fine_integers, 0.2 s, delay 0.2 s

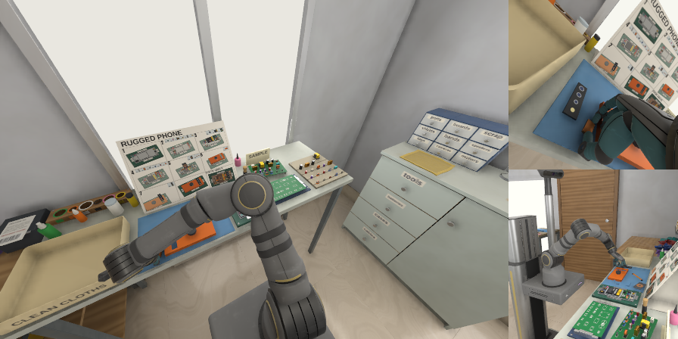R 392 279 855, 0 0 -100, 96 -27 0, 10, tips 14 23 91, 15 54 92, 5 37 58. Base. Camera 16 120 1432, 69 -35 -63, -46 -89 0
39188,27921,85469,25027,18967,20,977,1446,2297,9055,1452,5416,9186,531,3652,5751,0,0,0

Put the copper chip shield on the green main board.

40141,25411,90238,22186,22214,7,616,1438,2493,8940,1477,5066,9054,527,3652,5793,-2,12,2
